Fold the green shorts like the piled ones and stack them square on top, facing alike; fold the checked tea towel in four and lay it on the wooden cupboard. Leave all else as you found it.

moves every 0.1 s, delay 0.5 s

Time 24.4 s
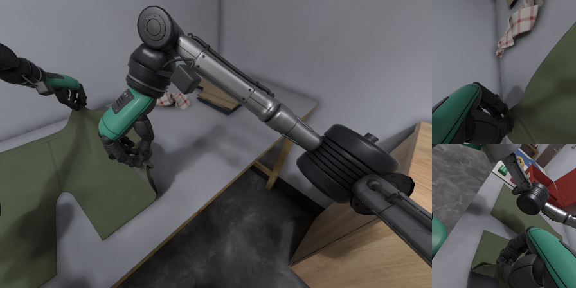C545 R461562302501600500418500443000t514547620i520556625m504557625r487551621l473553610e547550289 L379578372469594513458498409000t520456623i521439627m504443625r488449622l472447610e401561271 E500527

hold
hold
hold
L501499500
Le491495495
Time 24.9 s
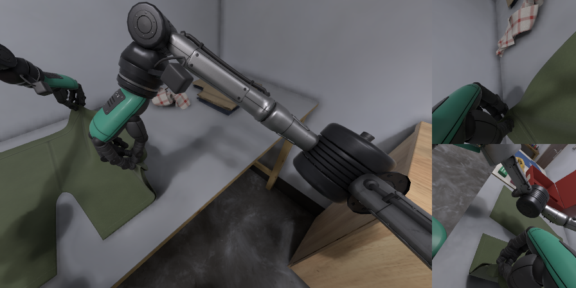C545 R460561301501600500418501442000t514547620i520556625m504557625r487551621l473553610e546549289 L379578372469594513458498409000t520456623i521439627m504443625r488449622l472447610e400561271 E500527

Le484489491
R500499499 Lt498484493i499517494e481486489
Lt499480490i498519493m501507497e483484490
Lt499476487i498522491m501509496e484484491
Lt499477489i499521492m501508497e486483492
Lt500476487i500522491m501508496e487483493
Lt500472485i499524490m501509496e489482493
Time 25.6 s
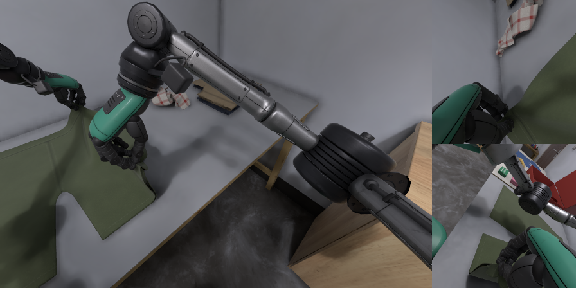C545 R460561301501600500418501442000t514547620i520556625m504557625r487551621l473553610e546549289 L379578372468594513458498409000t520456623i522439627m504443625r488449622l472447610e395558268 E500527

Lt501468481i498527488m500511494r500501500e490483494
Lt501470483i500526489m500510495e492482495
Lt501469481i502527488m500511495l501501500e493483496
L500499500t498476487i500523491m501508496e494483496
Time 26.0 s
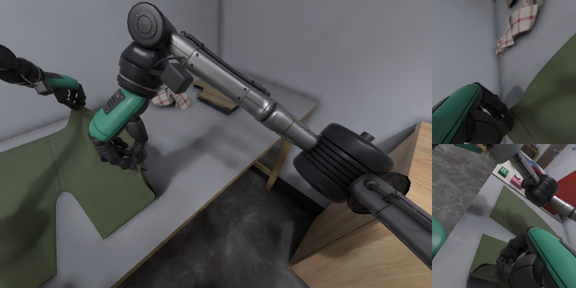C545 R460561301501600500418500443000t514547620i520556625m504557625r487551621l473553610e546549289 L379578372468594513458498409000t520455622i522439627m504444625r488449622l472447610e389551265 E500527

Lt497482492i499520493m501505498e495486497
Lt496486494i498517494m501504498
Li497517494
hold
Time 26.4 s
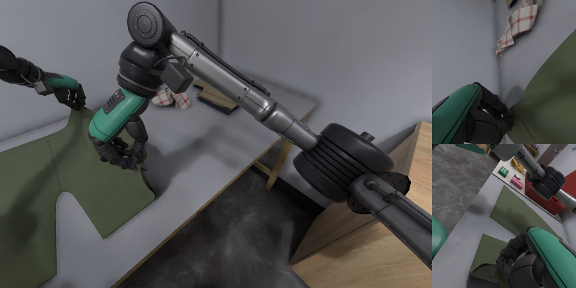C545 R460561301501600500418501442000t514547620i520556625m504557625r487551621l473553610e546549289 L379578372468594513458498409000t522454622i521439627m503446625r488450622l472447610e386543263 E500527

hold
hold
B499501499
B495505499
